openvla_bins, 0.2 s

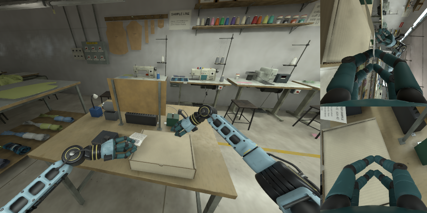R 87 147 628, -62 54 57, 39 -41 82, 0, tips 18 -5 132, 19 8 131, -19 7 131, -19 -6 132. L -129 187 508, 90 -2 44, 18 -90 -39, 0, tips 19 7 130, 19 -4 130, -19 -6 131, -19 5 131. Base. Camera 580, 0 -88 -48

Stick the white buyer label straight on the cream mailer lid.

127 129 129 130 117 126 0 128 128 127 128 129 128 128 128 128 128 128 127 151 129 131 122 127 126 0 128 128 128 128 128 128 128 128 128 128 128 128 128 128 128
